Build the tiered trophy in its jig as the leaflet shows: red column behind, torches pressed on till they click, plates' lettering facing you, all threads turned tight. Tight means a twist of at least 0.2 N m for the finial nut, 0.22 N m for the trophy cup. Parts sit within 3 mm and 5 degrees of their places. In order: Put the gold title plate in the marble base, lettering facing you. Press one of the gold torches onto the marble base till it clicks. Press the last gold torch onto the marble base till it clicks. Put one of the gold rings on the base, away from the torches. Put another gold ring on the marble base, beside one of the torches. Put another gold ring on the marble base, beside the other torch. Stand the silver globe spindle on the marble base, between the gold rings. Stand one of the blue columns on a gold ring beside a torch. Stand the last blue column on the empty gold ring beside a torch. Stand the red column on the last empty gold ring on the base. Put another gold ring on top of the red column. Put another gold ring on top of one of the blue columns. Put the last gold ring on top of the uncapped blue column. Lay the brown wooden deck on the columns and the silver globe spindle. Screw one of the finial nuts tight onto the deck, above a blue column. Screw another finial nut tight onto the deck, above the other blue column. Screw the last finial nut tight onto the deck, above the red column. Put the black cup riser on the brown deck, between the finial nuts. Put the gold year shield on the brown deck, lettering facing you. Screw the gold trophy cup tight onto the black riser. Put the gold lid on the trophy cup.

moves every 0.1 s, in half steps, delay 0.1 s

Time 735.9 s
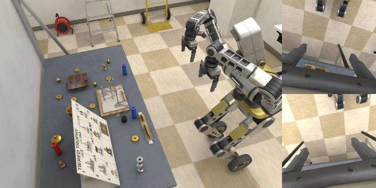C547 R567711525500600500533500406110e603675585 L581703454500600500533500406110e631662404

hold
R500494500 L500494500
R500480500e500482500 L500480500e500482500
R500464500e500464500 L500464500e500464500
R500456500e500456500 L500456500e500456500
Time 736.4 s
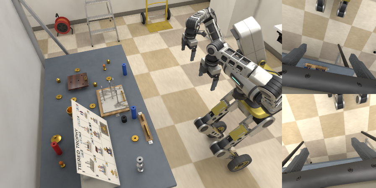C547 R566706525500600500533500406110e603670585 L581699454500600500533500406110e631658404

R500456500e502456499 L500456500e500458500
R500460500e500458500 L500460500e500458500
R500472500e499468503 L500472500e499464498
hold
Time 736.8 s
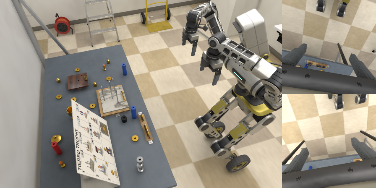C547 R567699525500600500533500406110e603663585 L581691454500600500533500406110e631651404

hold
hold
hold
hold
L502500495501492497500
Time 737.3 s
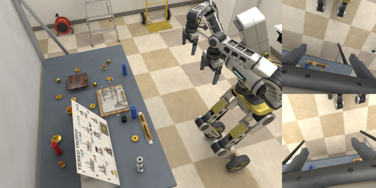C547 R566698525500600500533500406110e603662585 L581690454500600500533500406110e631649404

L503500488502482495500
L504502480504474494500
L506502475504468494500
L505502473505466491500
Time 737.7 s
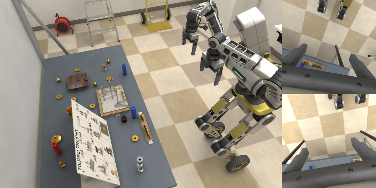C547 R566698525500600500533500406110e603662585 L581691451504600502547500412110e632650402

L506500475506464490500e513500485
L506502475505464493500e517498485
L506502475505464493500e515500481
L503502474507464492500e515504480
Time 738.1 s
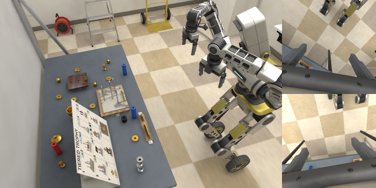C547 R566698525500600500533500406110e603661585 L582691446508599507567500425110e635650399

L503502474508464494500
L504502476508464494500
L504500476509464496500
L503500474509464496500
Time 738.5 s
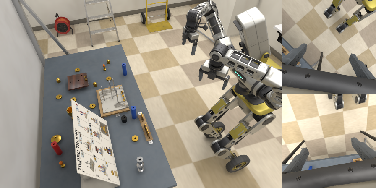C547 R566698525500600500533500406110e603662585 L583692440510598516585500447110e638651394

L504500476509464496500
L502502477509464496500
L501502475508464498500e519514471
L501502475508464498500e522516467
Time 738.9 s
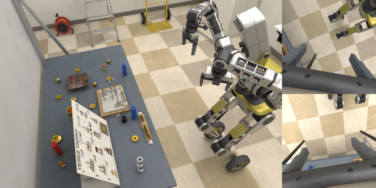C547 R566698525500600500533500406110e603662585 L584692434507596526597500475110e644653386

L501502475510466497500e521520465
L499502474511464499500e520524464
L499502474511464499500e524522466
L501500475510464502500e524526466
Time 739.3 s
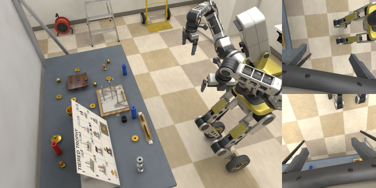C547 R566698525500600500533500406110e603661585 L584692428499594534600500503110e649658379

L501500475508464503500e527526469
L499500474510464502500
L499500474510466502500
L500502471509466505500e528528471
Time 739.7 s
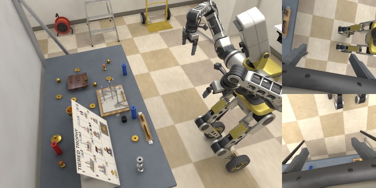C547 R566698525500600500533500406110e603662585 L584692424489592539596500527110e653662374

L500502471509464505500e528530471
L498502472509464505500e527532474
L498500472509464505500e527530478
L498500472507464505500e528528480
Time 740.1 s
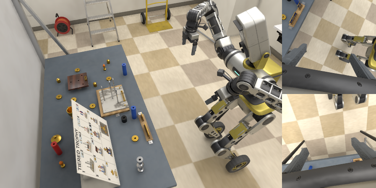C547 R566698525500600500533500406110e603661585 L584693417475588540586500552110e660668368

L500500471507464505500e526530481
L499500470508464507500e527530483
L499502470506464508500e526530485
L499500470506464508500e523530487
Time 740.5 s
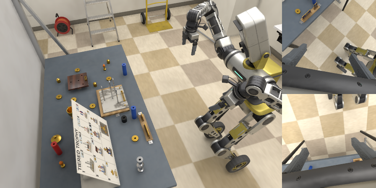C547 R566698525500600500533500406110e603661585 L583693411461584537568500573110e666675364

L499500470506464508500
L498502468504464509500
L499500470503466507500e517524490
L500500473503470507500
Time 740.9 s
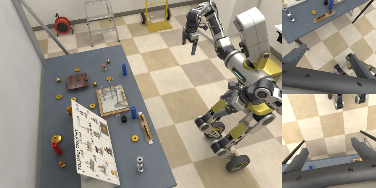C547 R566698525500600500533500406110e603662585 L583693404446580527545500589110e671681361

L500502478503476505500
L499500485500484504500
L498498492499490503500
hold
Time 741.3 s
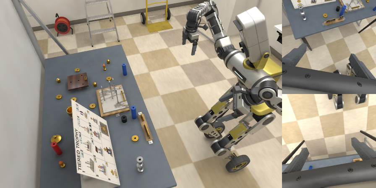C547 R566698525500600500533500406110e603661585 L583693399438577518528500596110e674684360

hold
L500502500
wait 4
R501498502498502501500
R499496503496506502500
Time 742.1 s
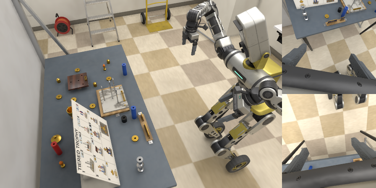C547 R566698525500600500533500406110e603661585 L583693399438577517526500597110e674684360

R498494505495510504500
R495490509494514505500
R496486511492518506500
R494484512488522508500
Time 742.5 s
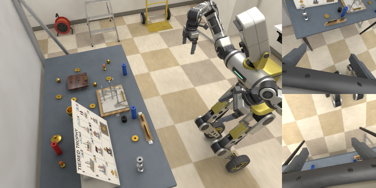C547 R566696527497600496525497403110e605663588 L583693399438577517526500597110e674684360

R494482512487524511500
R494482516485528510500e524516522
R495478518482532509500e527520525
R493476519478534510500e524526526
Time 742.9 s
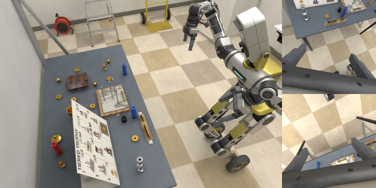C547 R565693529489599488508489401110e608666591 L583693399438577517526500597110e674684360

R493474519476536509500e522530527
R493472519473538509500e520534528
R494472520469538508500e518540529
R494472520465538506500e516544528
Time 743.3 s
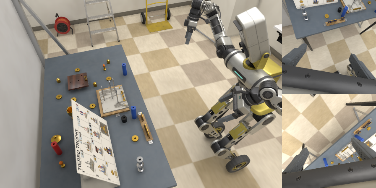C547 R564687533477594474483470406110e613673597 L583693399438577517526500597110e674684360

R495470518462538505500e512548525
R494468516460538504500e506550522
R495466513458536500500e501550520
R497464512455534499500e497552517
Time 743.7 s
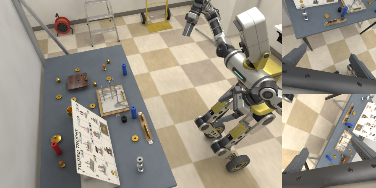C547 R562680537463583457460444427110e616683603 L583693399438577517526500597110e674684360

R498464510452532497500e491554513
R498462505451530495500e485552510
R500458500450526493500e476548505
R503456496449520491500e471542500
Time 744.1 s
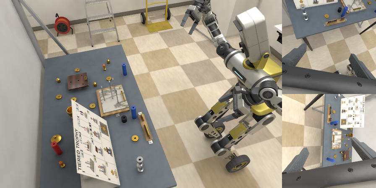C547 R562671540451562439443424469110e612697606 L583693399438577517526500597110e674684360

R505454493450516488500
R508450489449514487500
R510448484451510486500
R516446479453504485500e461518483
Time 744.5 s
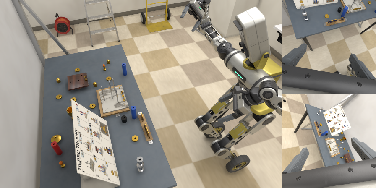C547 R563662538448543426435424502110e605704605 L583693399438577517526500597110e674684360

R522442476455500484500e453508480 Le498500501
R507448468457500474500e441504470
R457478452466504457500e430496460
R410516432478508444500
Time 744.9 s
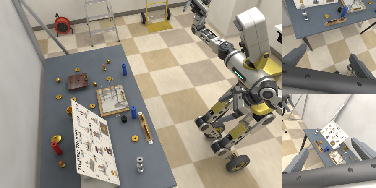C547 R566650533451523416425439527110e595706601 L583693399438577517526500597110e674684360

R392542419489512441500
R399554409495514443500
R411560403500518449500e442488444
R422564402504520454500e447484441
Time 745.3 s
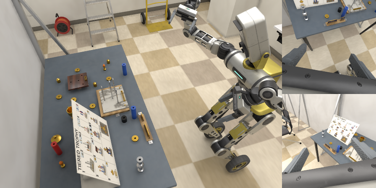C547 R545657516456534417410480539110e578704589 L583693399438577517526500597110e674684360

R436564404509522458500e453478438
R446568406511524463500e460476439
R453566412513524472500e465480441
R461564419514524478500e470480441
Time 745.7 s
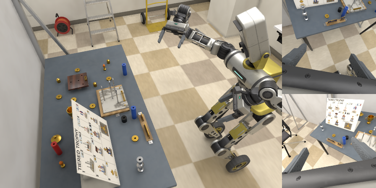C547 R529673491458555428417507555110e566699572 L583693399438577517526500597110e674684360

R469560426514526482500e475480443
R474556433514526487500e480482450
R477552442514524491500e484478448
R481546451511522495500e488484457
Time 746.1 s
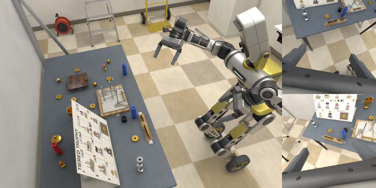C547 R523684477454567441428510569110e562695562 L583693399438577517526500597110e674684360

R484542457510520497500e492482460
R486534462511518499500e493484463
R488530470509516500500e494486465
R491524476508514503500e498488472
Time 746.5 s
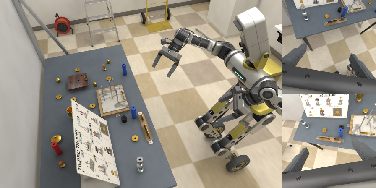C547 R519694466447573456441505581110e559690551 L583693399438577517526500597110e674684360

R493520481506512504500e499490479
R495516485504508503500e498492483
R496510491503506501500
R497506495501504502500
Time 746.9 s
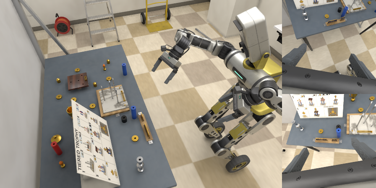C547 R517699462442573464448501585110e559688547 L583693399438577517526500597110e674684360

R498502496501502502500
hold
hold
hold
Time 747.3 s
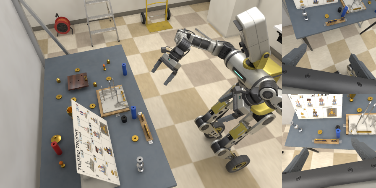C547 R517699462441573465449500586110e559688546 L583693399438577517526500597110e674684360

B500500497
B500500488
B500500475
R499500503 B500500463
B500500453
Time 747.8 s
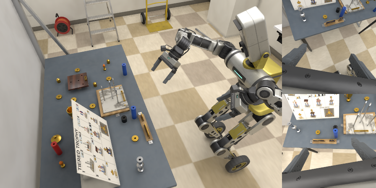C547 R516699469440573468453500588110e563688553 L578693403439577520531500595110e665684359

R501500502 B500500444
R501500502 L499500503 B500500436
B500500430
B500500426
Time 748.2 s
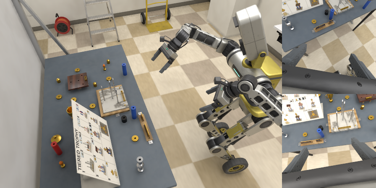C547 R515699491435573478467500595110e573688566 L567693416443577529545500589110e648684360

R501500502 B500500424
B500500424
B500500426
B500500430
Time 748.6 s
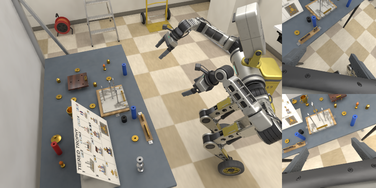C547 R520699525432573493490500599110e594688584 L553693440451577541564500576110e619684366

R499500498 B500500437
B500500445
B500500454
B500500465
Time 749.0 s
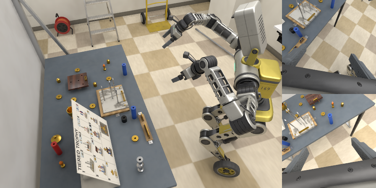C547 R530699551432573506509500600110e614688595 L546693462460577550578500562110e596684376

R499500498 L499500498 B500500477
B500500489
R498500496 L500500496 B503500497
B509500499
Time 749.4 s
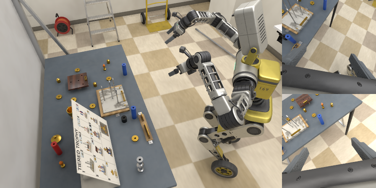C547 R536699561433573512517500599110e622688598 L544693470464577553583500556110e588684382

B517500498
B525500497
B532500495
B539500494
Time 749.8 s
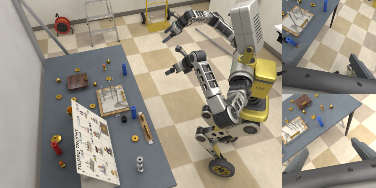C547 R530699564433573512518500598110e616688600 L538693473464576553583500556110e581684384

B546500493
B552499493
B557499492
B561499491
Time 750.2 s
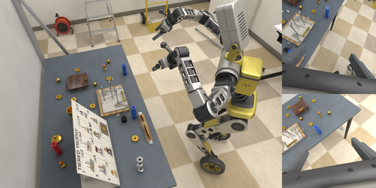C547 R510699575433573514520500598110e595688611 L517693484465577554584500554110e554684396

B564500490
B567500490
B569499490
B570499490
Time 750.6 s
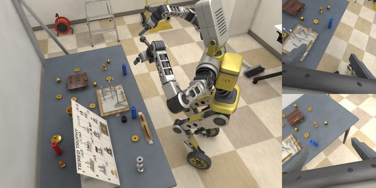C547 R486699590434573516523500597110e572688624 L490693499467577555586500551110e524684410

B570499490
B569500490
B567500491
B564500491
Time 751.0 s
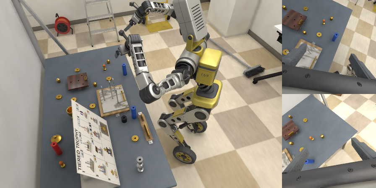C547 R461699607434573518526500597110e548688638 L462693516469577556587500549110e494684426

B561499491
B556499492
B551499493
L502498499 B545500493
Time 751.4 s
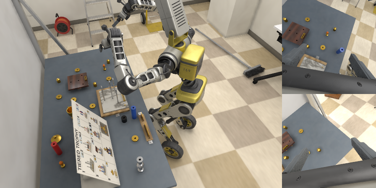C547 R442699621435573519528500596110e533688648 L441693530470577557588500547110e475684437

B539500494
B532500495
B524500497
B516500498
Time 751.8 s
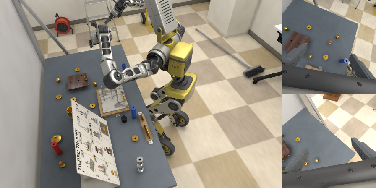C547 R427699632435573520530500595110e517688658 L424693541471577557589500545110e455684448

B509500499
B503500502
B500500510
B500500522
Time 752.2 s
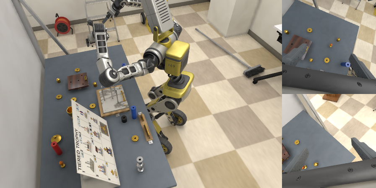C547 R424699634435573521530500595110e515688659 L421693543471577557589500545110e453684449

R499500498 B501500533
B502500543
R499500498 L499500498 B502500553
B502500561
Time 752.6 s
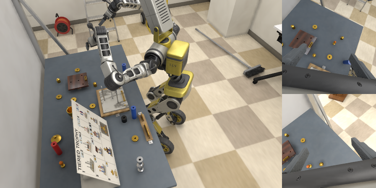C547 R416699623433573514521500598110e504688656 L422693532466577554585500553110e462684442

R499500498 L501500497 B502500567
B502500572
B502500576
B502500577
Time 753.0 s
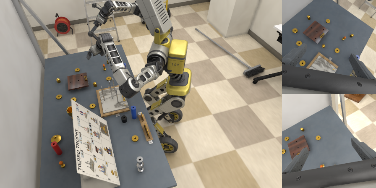C547 R402699597432573501501500600110e482688647 L426693509456577547572500569110e484685429

L500500500500498500500 B502500577
B503500575
L500500500500500500500 B503500571
B502501566
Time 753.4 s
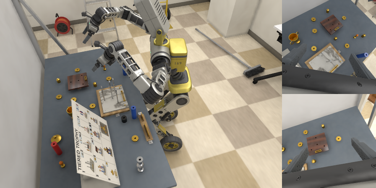C547 R393699564434573485478500597110e458688632 L436693484445576534554500584110e511685419

B501501559
B501500551
B501500541
L499500503 B501500530
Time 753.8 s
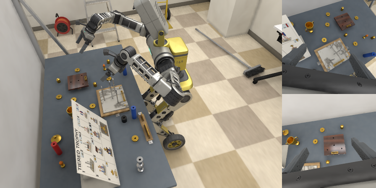C547 R391699537437573473460500592110e442688615 L448693466440576524537500593110e534685417

R501500502 B501500519
L499500503 B500500509
R499500503 L497500504
L498500501
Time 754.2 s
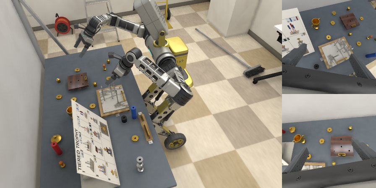C547 R391699528439573469454500589110e438688610 L453693461439576520531500595110e542684417

hold
hold
hold
L510516493498506496460
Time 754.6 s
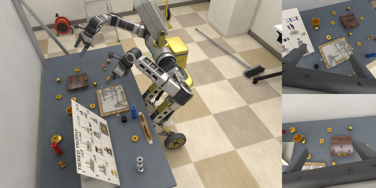C547 R391699528439573469454500589110e438688610 L453693461439576520531500595110e541684417

L523532487496514491460
L534550479496520487460
L542560473494524483462
L547568469491526482500
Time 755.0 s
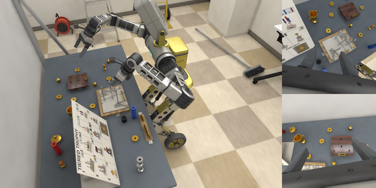C547 R391699528439573469454500589110e438688610 L459701458447581524542500591040e544689416

L549570468489528481500
L549570468489530481500
L548568466487528482500
L548568466486528485500
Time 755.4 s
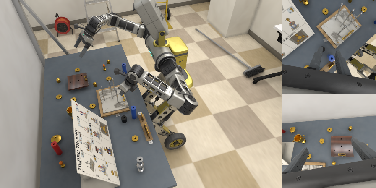C547 R391699528439573469454500589110e438688610 L469716450465589527561500579032e549699414

L548568466486528485500
L548568466486528485500
L547568464484528485500
L547568464482528486500
